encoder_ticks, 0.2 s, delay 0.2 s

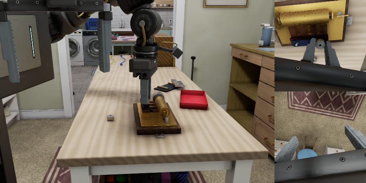R joints 146 28 -134 101 -70 45 -164, 501 -291 240, 0 0 -100, 71 71 0, 110. L joints 116 7 -112 95 -69 24 1, 519 66 80, 0 0 -100, 6 -100 0, 22. Torso joints 634. Camera 700 -572 307, -29 91 -30, 95 31 0
3712,2367,520,3193,1252,2555,183,110,3371,2132,776,3132,1261,2325,2061,22,634

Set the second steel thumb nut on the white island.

3713,2367,520,3194,1252,2555,183,110,3371,2132,781,3131,1255,2324,2626,14,634
